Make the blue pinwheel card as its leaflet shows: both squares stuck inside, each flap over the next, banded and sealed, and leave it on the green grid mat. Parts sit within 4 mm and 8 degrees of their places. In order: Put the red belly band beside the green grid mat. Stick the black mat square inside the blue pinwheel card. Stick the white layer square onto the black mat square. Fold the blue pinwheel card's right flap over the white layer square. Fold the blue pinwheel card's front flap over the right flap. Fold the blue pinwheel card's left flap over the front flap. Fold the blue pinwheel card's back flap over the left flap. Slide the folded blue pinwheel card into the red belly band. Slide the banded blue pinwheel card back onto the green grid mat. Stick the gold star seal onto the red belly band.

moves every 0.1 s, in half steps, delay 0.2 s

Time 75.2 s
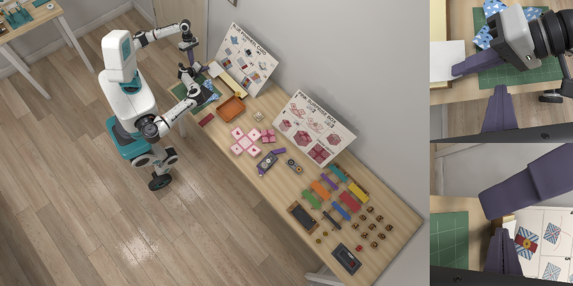C567 R501899557559553561548417526000e483828453 L474889552514590459426482436000e394852572

R492436494489502485500
R479448477485498487500
R471460446487494491500
R467476420490490497500e529446458
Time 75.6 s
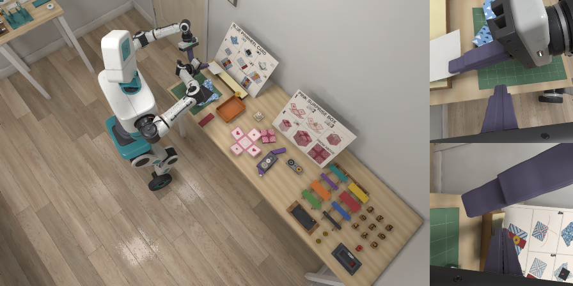C567 R500890556562553558543415531000e483823454 L474889552515590459425483436000e394852572

R466490408492488501500
R468498404494488504500 L513502481504498502500
R468500404494490506500 L533502452506494506500
R468500404494490506500 L546502435507494508500
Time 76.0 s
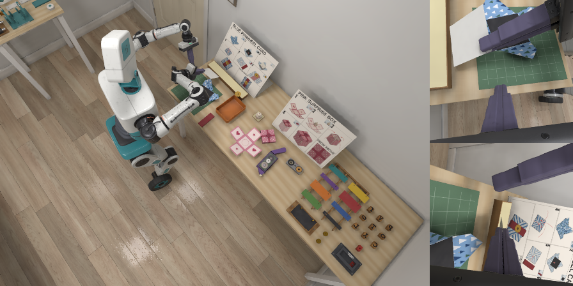C567 R492885538558556559539417540000e488811445 L474889552514590459426482435000e394852572

R468504404494488506500 L548502433509492509500
R473522422496490504500e519494455 L548504431509492509500
R483550451498494504500e511520485 L548502431509492509500
R491548477498498502500 L546502433507492508500
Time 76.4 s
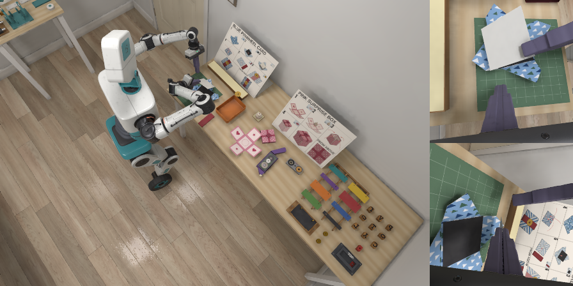C567 R485885517551560562538420547000e496806431 L485889538510593465430482430000e405852566

R497522492 L546502433507492508500
L546502433510492507500
L548502431510492507500
L535502450506494504500
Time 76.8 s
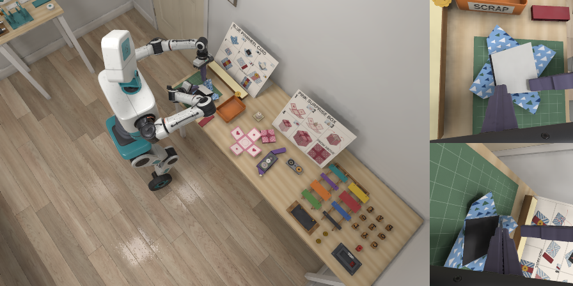C567 R483893512549561562538421548000e498810429 L495890522505596472436482425000e420849556

R502500500 L515500479
L502500498500500500500
hold
hold
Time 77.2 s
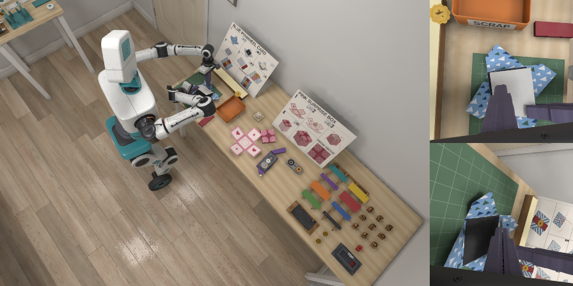C567 R484893512549561562538421548000e498810429 L501890514503597476439483422000e429846547

R500504500500498502500
R502512498498496502500
R498522494494498506500
R493530490489500509500
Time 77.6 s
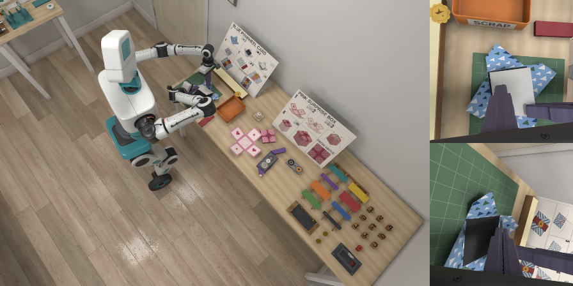C567 R484893512548562562538421549000e498810428 L501890514503597476439482423000e429846546

R489536489485500511500 L492518498502500500500
R493538490485500513500 L483546491506500502500
R494532494487500511500 L477562489508500504500
R498524498492498507500 L475564486510500505500
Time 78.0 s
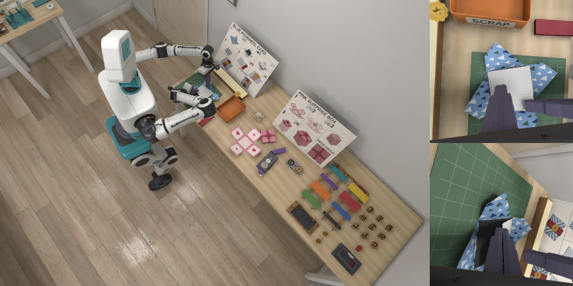C567 R482900510543570557543429556000e498811428 L500893514503597477439483422000e428847547

R498516500496498504500 L481554489508500502500
L491538491e492514501
L496520498
L498506500
